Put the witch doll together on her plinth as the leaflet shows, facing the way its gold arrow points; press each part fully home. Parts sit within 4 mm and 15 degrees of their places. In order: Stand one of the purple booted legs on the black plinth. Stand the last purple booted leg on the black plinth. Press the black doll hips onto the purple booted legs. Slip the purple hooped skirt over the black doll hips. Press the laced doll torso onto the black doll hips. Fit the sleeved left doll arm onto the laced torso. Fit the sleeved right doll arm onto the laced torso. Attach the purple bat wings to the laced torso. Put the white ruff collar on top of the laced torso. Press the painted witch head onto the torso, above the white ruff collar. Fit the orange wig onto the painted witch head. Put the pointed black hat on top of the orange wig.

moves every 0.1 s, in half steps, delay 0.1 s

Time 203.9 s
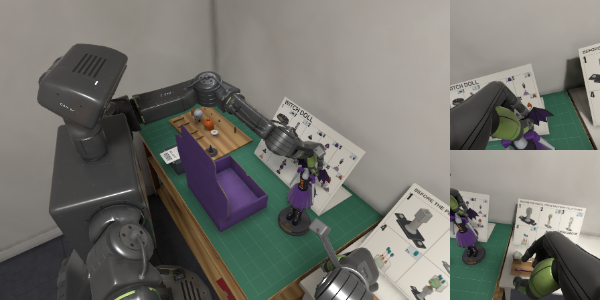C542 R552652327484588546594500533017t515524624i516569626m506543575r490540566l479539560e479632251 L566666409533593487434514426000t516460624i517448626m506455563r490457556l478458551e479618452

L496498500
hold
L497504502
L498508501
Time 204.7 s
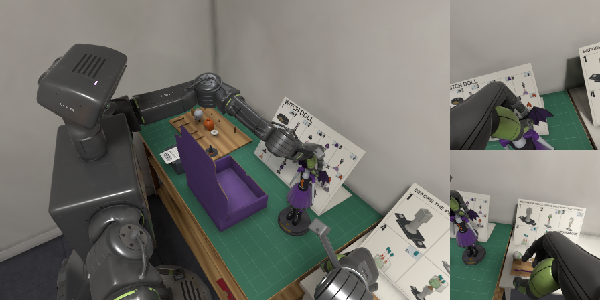C542 R552652327484588546594500533017t515524624i516569626m506543575r490540566l479539560e479632251 L566667409534593487434514426000t516460623i517448626m506455563r490457556l478458551e480619452

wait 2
L495518498
hold
L495520498
hold
Lt501486495i503518492
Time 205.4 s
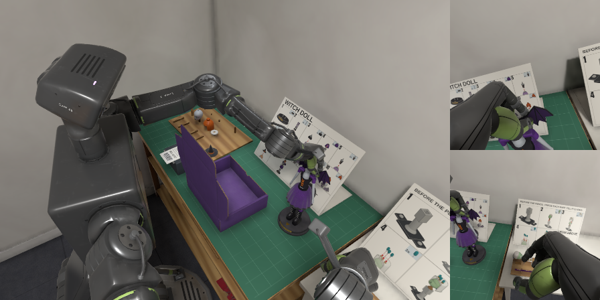C542 R552652327484588546594500533017t515524624i516569626m506543575r490540566l479539560e479632251 L566668409535593487434514426000t516459623i517448626m506455563r490457556l478458551e480620452

hold
hold
hold
hold
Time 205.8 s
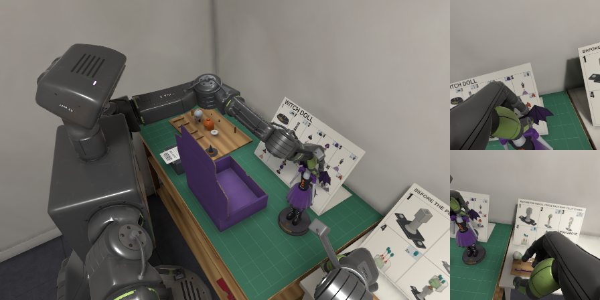C542 R552652327484588546594500533017t515524624i516569626m506543575r490540566l479539560e479632251 L566668409534593487434514426000t517458623i519447626m506455563r490457556l478458551e480620452

L494510501
L494504501
L495498503e499490498
L495492503
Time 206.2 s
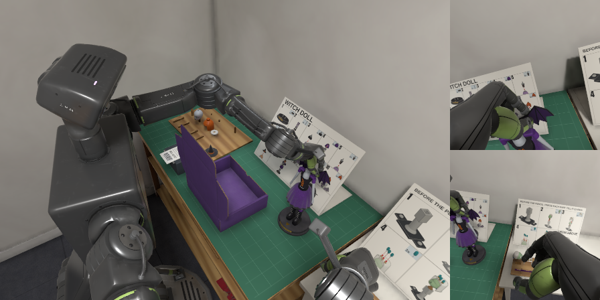C542 R552652327484588546594500533017t515524624i516569626m506543575r490540566l479539560e479633251 L566668409534593487434514426000t516458624i519447626m506455563r490457556l478458551e480619452

hold
L496494500
hold
Lt502486494
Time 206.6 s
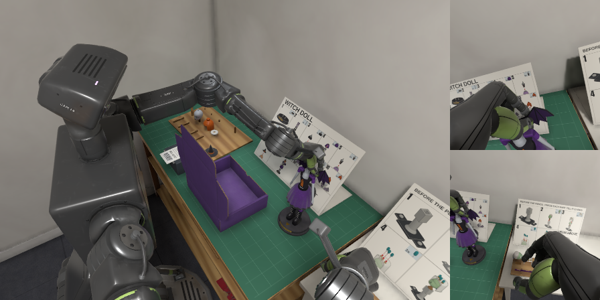C542 R552652327484588546594500533017t515524624i516569626m506543575r490540566l479539560e479632251 L566667409533593487434513426000t516459624i519448626m506455563r490457556l478458551e479618452

hold
L498494501
L498492501
hold
Lt503485494
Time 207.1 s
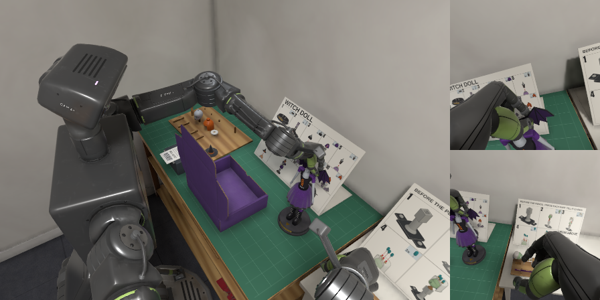C542 R552652327484588546594500533017t515524624i516569626m506543575r490540566l479539560e479632251 L566667409533593487434514426000t516459624i519448626m506455563r490457556l478458551e479618452

L497496502
hold
hold
L497500502
L497504502
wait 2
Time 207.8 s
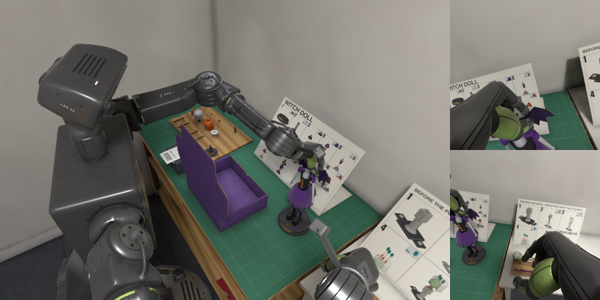C542 R552652327484588546594500533017t515524624i516569626m506543575r490540566l479539560e479632251 L566667409533593487434514426000t516460624i519448626m506455563r490457556l478458551e479618452

Lt504485494i501517493
hold
hold
Lt504488495i502512495
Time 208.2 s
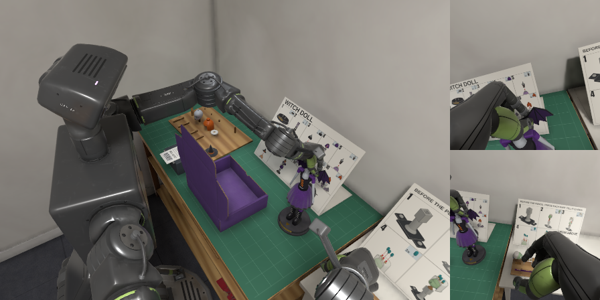C542 R552652327484588546594500533017t515524624i516569626m506543575r490540566l479539560e479632251 L566667409533593487434514426000t516460624i516448626m506455563r490457556l478458551e479618452

Lt501496499i500504499
Lt500501500i500499500
Lt500503500i500497500
Lt500505500i499495500
Lt500508500i498488499m500501505r500502504l501502503
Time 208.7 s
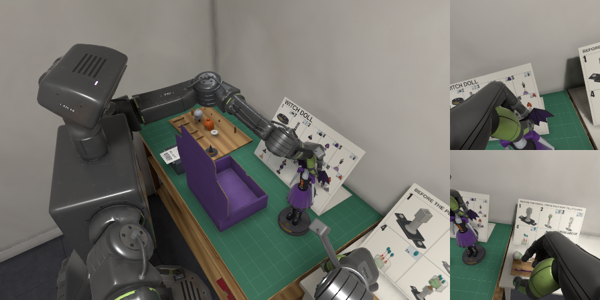C542 R552652327484588546594500533017t515524624i516569626m506543575r490540566l479539560e479632251 L566667409533593487434514426000t515463624i517448626m506455563r490457556l478458551e479618452

Lt500509501i498486498m500502507r500501503l500502504
Lt500510501i499493498m500503505r500502507l501502508
Lt500511501i500498500m500500505r500500504l500501507
Lt500511501i500502501m500499505r500500504l501501506
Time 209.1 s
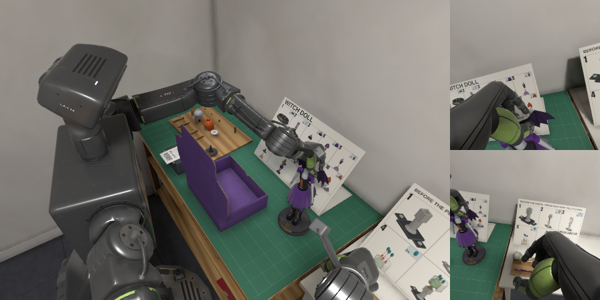C542 R552652327484588546594500533017t515524624i516569626m506543575r490540566l479539560e479632251 L566667409533593488434514426004t515466623i515436625m507458569r490459562l479461557e479618452

Lt501510501m500499504r500500502l500500506
Lr500500502l500500501
Lt499504501m500500501
Lt499502501r500501501
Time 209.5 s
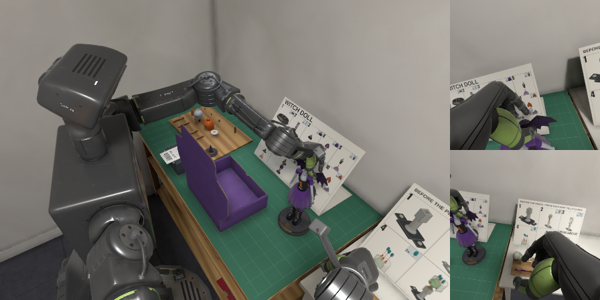C542 R552652327484588546594500533017t515524624i516569626m506543575r490540566l479539560e479632251 L566667409533593487434514426012t516474624i515438625m507457573r490459565l479461561e479618452

Lt498501501l500500499
Lt498500501
Lt498499501
hold
Lt498499500
L499500503t499499499
L502500503t499498499
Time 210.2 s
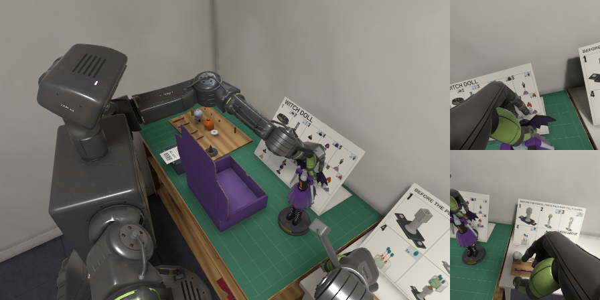C542 R552652327484588546594500533017t515524624i516569626m506543575r490540566l479539560e479632251 L566667409533593487434513426010t515473625i515438625m507457574r490460566l478461560e479618452

hold
L497496502
L493474504t500498500
L488448507t500505500i500493500
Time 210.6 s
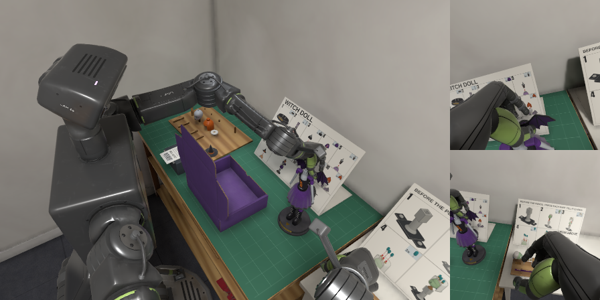C542 R552652327484588546594500533017t515524624i516569626m506543575r490540566l479539560e479632251 L566667409533594487434513426010t514472625i515438625m507457574r490460566l478461560e479618452

L478440517500496500500t501516499i500484500
L467452532498490501500t501513500
L455484555498480501500e479484537
L445518574497472502500e479498544
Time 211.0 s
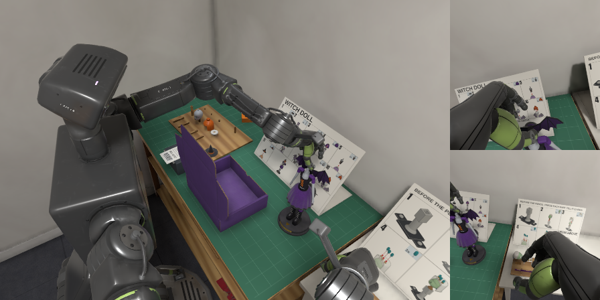C542 R552652327484588546594500533017t515524624i516569626m506543575r490540566l479539560e479632251 L562656413534593488436513424027t515483624i515425626m507456574r490460566l478461560e477613456

L441534583497466504500e476510548
L439536584497464504500e475514546
L440534582497466504500e474516544
L442534581496464505500e473516542
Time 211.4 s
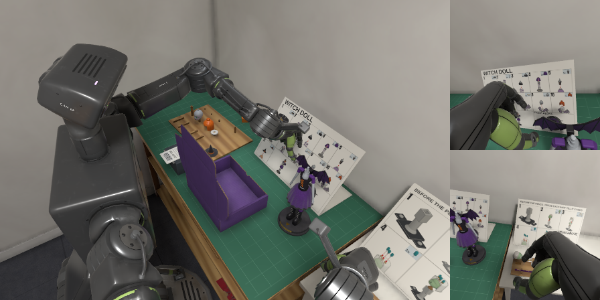C542 R552652327484588546594500533017t515524624i516569626m506543575r490540566l479539560e479632251 L550662430534594494456510411031t515485625i515422625m507456574r490460566l478461560e471613467

L442534581496464505500e472518541
L442532581497464504500e470516540
L444532580497464504500e469518538
L444532577496464505500e472516532
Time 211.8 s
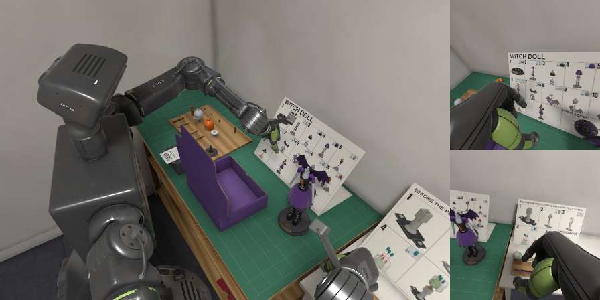C542 R552652327484588546594500533017t515524624i516569626m506543575r490540566l479539560e479632251 L538670448533594500482507402031t515485625i515422625m507456574r490460566l478461560e464617477

L446532576496464505500
L446532576497464504500
L446532576497464504500
L446530576497464504500
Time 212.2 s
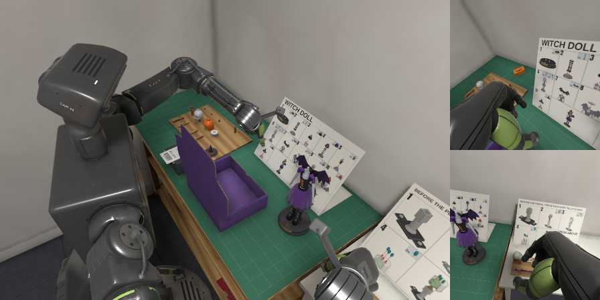C542 R552652327484588546594500533017t515524624i516569626m506543575r490540566l479539560e479632251 L526678465529595506509503400031t515485625i515422625m507456574r490460566l478461560e456621485

L446530576496464505500e465514527
L446530576495464503500e465510524
L446532576497464502500
L446532576497464504500
